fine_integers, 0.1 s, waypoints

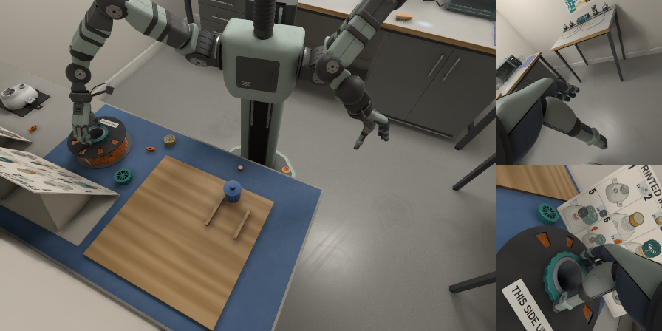R 379 -538 904, -1 -1 -100, 99 11 -1, 77, tips 12 -7 104, 18 83 105, 3 82 106, -10 78 102. L 330 378 1041, 25 16 -96, 54 -84 0, 81, tips 13 10 103, 18 -89 104, 3 -89 105, -11 -90 102. Base. Camera 900 116 1631, -57 -10 -82, -20 98 2
37904,-53784,90435,-20977,-23330,218,7719,1174,-700,10426,1805,8326,10536,292,8232,10551,-1007,7767,10194,32986,37794,104123,-29022,-8492,-4377,8060,1260,1027,10332,1776,-8897,10428,333,-8946,10526,-1057,-9014,10208,0,0,0

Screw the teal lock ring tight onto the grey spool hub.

37649,-53825,90239,-25438,-18339,75,6267,1574,2100,10726,1705,6826,10736,392,7432,10551,-1008,7745,10195,33000,37821,104107,-29030,-8504,-4392,8060,1259,1026,10333,1776,-8897,10428,333,-8946,10526,-1057,-9014,10208,1,-38,1
